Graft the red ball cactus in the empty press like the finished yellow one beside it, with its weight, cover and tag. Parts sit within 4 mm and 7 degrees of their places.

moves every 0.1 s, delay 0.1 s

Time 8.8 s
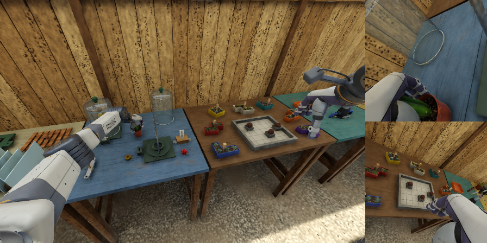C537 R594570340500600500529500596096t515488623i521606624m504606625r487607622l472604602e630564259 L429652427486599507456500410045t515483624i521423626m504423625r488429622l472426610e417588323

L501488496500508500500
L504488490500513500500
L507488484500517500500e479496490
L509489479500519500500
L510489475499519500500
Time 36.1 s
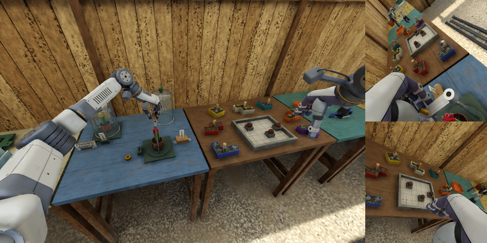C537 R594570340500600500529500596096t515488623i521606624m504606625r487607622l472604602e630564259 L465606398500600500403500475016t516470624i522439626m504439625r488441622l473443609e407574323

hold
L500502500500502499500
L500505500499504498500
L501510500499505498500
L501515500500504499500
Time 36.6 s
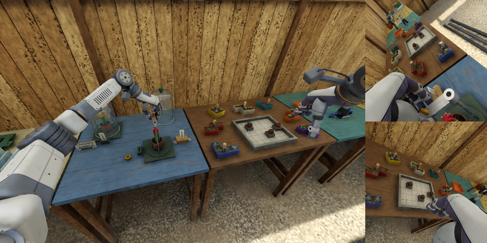C537 R594570340500600500529500596096t515488623i521606624m504606625r487607622l472604602e630564259 L465608398502600499402502479016t516470624i522439626m504439625r488441622l473443609e408575324

L500519500500503500500
L500521500
L500522499
L500521499
L500517500
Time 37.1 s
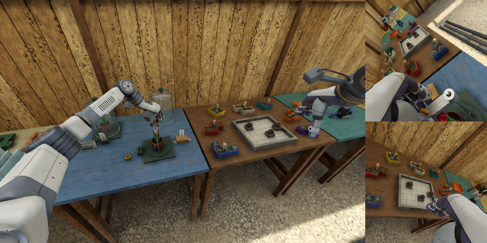C537 R594570340500600500529500596096t515488623i521606624m504606625r487607622l472604602e630564259 L465620398502600499402502482016t516470624i522439626m504439625r488441622l473443609e409580323

L500511500
L500505500
hold
hold
Lt499490498i499507498
Lt499497499i500502499m500501500r500501500
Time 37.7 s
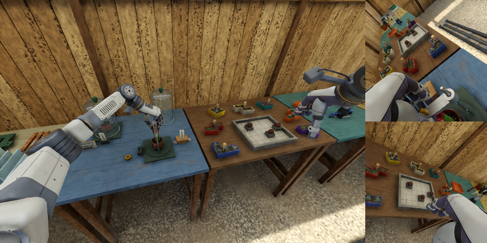C537 R594570340500600500529500596096t515488623i521606624m504606625r487607622l472604602e630564259 L465623398502600499402502482016t516470624i522439626m504439625r488441622l473443609e410582322

Lt500501500i500499500m500499500r500499500l500499500
Lt500503500i500496500m500496500r500496500l500496500
Lt500504500i500495500m500494500r500495500l500494500
Lt500516499i500482499m500484500r500480499l500483501
Lt500514500m500484501l499484501
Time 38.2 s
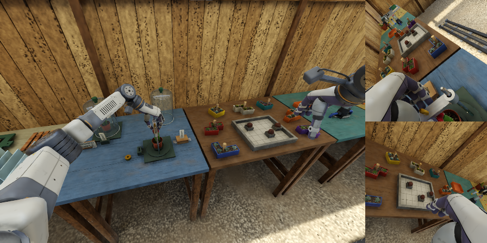C537 R594570340500600500529500596096t515488623i521606624m504606625r487607622l472604602e630564259 L465623398502600499402502482023t516473624i522436626m504436625r487438622l473439609e410582323

Ll500485500
Li499496500r500495500l500490499
hold
hold
hold
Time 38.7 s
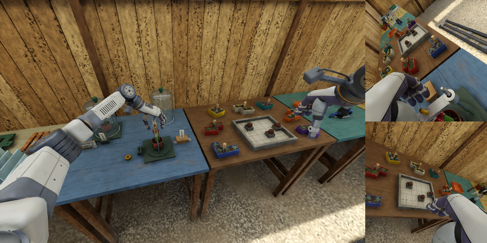C537 R594570340500600500529500596096t515488623i521606624m504606625r487607622l472604602e630564259 L465623398502600499402502482053t515487624i521419625m503420626r487419622l472418609e410581322

Li500501500
hold
L500499500
L500493500
L500486500
L500480500
L499477500500498500500
L498481499500494500500
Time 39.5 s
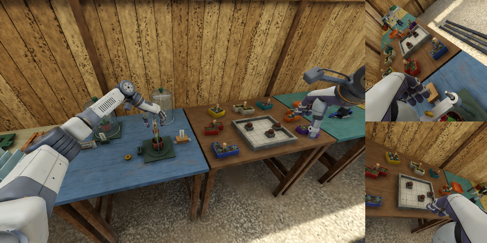C537 R594570340500600500529500596096t515488623i521606624m504606625r487607622l472604602e630564259 L465616398503600499402502482052t515487624i521420625m503420626r487419622l472417609e409579323

L495488497500490500500
L487491494500486500500
L480492490499483500500e470494482
L475496488500481500500
L474502487500481500500
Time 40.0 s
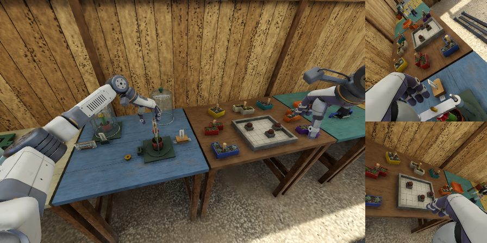C537 R594570340500600500529500596096t515488623i521606624m504606625r487607622l472604602e630564259 L459610395502600499409502459052t515487624i521420625m503420626r487419622l472417609e396576315

L473510487500481500500
L474516488499481501500
L475524489499481501500
L475531489500481500500
L475537490500482500500
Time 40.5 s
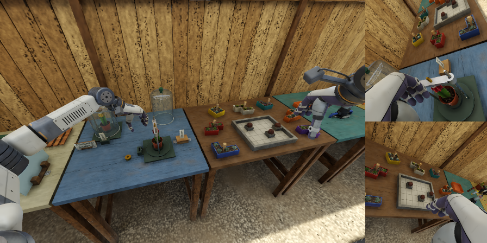C537 R594570340500600500529500596096t515488623i521606624m504606625r487607622l472604602e630564259 L446616389501600500427501431052t515487624i521420625m503420626r487419622l472417609e384575304

L475540490500482501500
L476544490500481501500
L477546491500481501500
L478545492500483500500
L481541492500485500500
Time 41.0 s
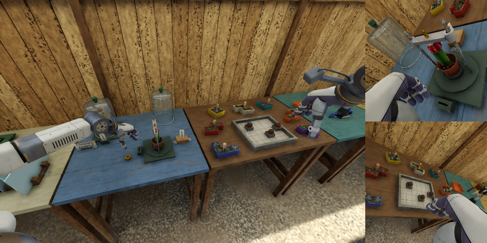C537 R594570340500600500529500596096t515488623i521606624m504606625r487607622l472604602e630564259 L431641383500600500459500409052t515487624i521420625m503420626r487419622l472417609e377575293

L486530494500488501500
L492519497500492501500
L497508499
hold
L499500500
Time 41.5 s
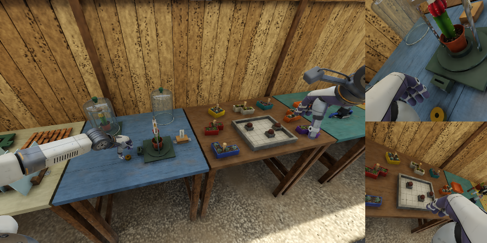C537 R594570340500600500529500596096t515488623i521606624m504606625r487607622l472604602e630564259 L426653381500600500473500404052t515487624i521420625m504420626r487419622l472417609e377578292

hold
L500501500
L500504500
L500508500
L500515501
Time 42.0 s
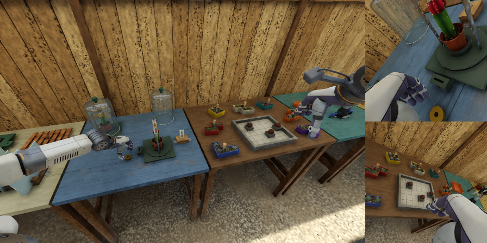C537 R594570340500600500529500596096t515488623i521606624m504606625r487607622l472604602e630564259 L426654381500600500473500404052t515487624i521420625m504420626r487419622l472417609e377578292

L500519501
L500517501
L500512500
hold
hold
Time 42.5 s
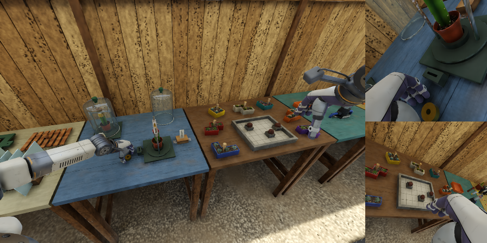C537 R594570340500600500529500596096t515488623i521606624m504606625r487607622l472604602e630564259 L426662381500600500473500404052t515487624i521420625m504420626r487419622l472417609e379582293

L501500500
hold
Lt500494500i500506500m500506500r500506500l500506500
Lt500488500i500512500m500512500r500512500l500512500
Lt499488500i500512500m500513500r500512500l500512500
Lt499489500i500512500m501512500r500512500l500512500
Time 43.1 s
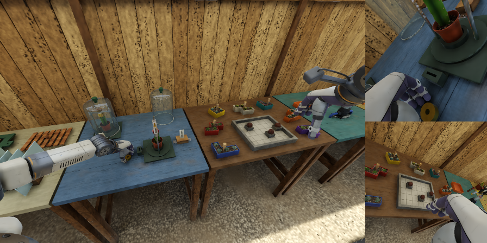C537 R594570340500600500529500596096t515488623i521606624m504606625r487607622l472604602e630564259 L426662381500600500473500404036t515480625i521428625m503428626r487427622l472426609e379582293

Lt500491500i500505500m501506500r500505500l500505500
Lt500501500i500501500m500501500r500507500l500506500
Lt501495498i500502499m500501499
Lt501490497i500505498m500503498
L500499500t501487496i500507498m500504498
